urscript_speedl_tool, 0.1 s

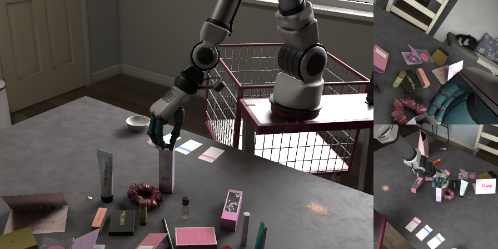R -37 545 1009, -3 100 0, -82 -2 -57, 18, tips 16 30 125, 24 63 126, 7 62 126, -10 42 57. Camera 698, 1 44 90, 100 -3 0

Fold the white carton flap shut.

speedl(in_tool([0.000, 0.000, -0.032, 0.05, 0.02, 0.00]), a=5)
rq_move(196)
set_thumb([-0.004, -0.015, 0.000])
set_index([0.000, 0.014, -0.005])
set_middle([0.000, 0.013, 0.000])
set_ring([0.000, 0.002, 0.014])
